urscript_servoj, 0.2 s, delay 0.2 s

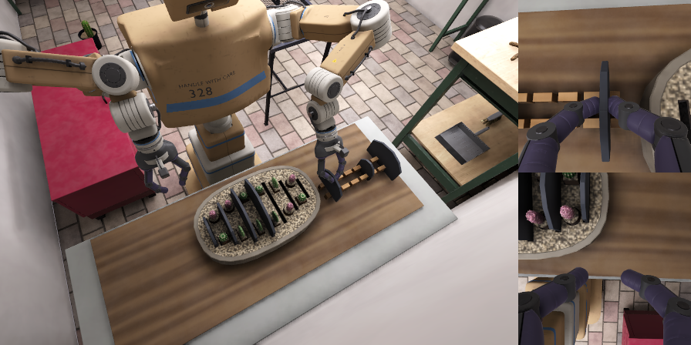R joints 150 35 -118 123 -70 29 -96, 367 -249 222, 24 0 -97, 0 -100 0, 31, tips 0 -24 146, 0 24 147. L joints 120 23 -117 110 -66 -15 -95, 508 205 113, 56 4 -83, 3 -100 -3, 1, tips 0 9 145, 0 -9 146. Torso joints 457. Base. Camera 729 -197 872, -40 23 -89, 46 89 3
servoj([2.6179, 0.6034, -2.0567, 2.1431, -1.2207, 0.5050, -1.6675]) # right
rq_move(193) # right
set_thumb([0.000, -0.024, 0.146]) # right
set_index([0.000, 0.024, 0.147]) # right
servoj([2.0940, 0.4008, -2.0459, 1.9125, -1.1511, -0.2687, -1.6512]) # left
rq_move(252) # left
set_thumb([0.000, 0.009, 0.145]) # left
set_index([0.000, -0.009, 0.146]) # left
set_torso([0.457])
set_base([0.000, 0.000, 0.0000])

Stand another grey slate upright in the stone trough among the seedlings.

rq_move(192) # right
set_thumb([0.000, -0.023, 0.146]) # right
servoj([2.3056, 0.3000, -1.9695, 1.8366, -1.2326, -0.0039, -1.6194]) # left
rq_move(255) # left
set_thumb([0.000, -0.012, 0.133]) # left
set_index([0.000, 0.022, 0.126]) # left
set_base([0.000, 0.000, -0.0001])
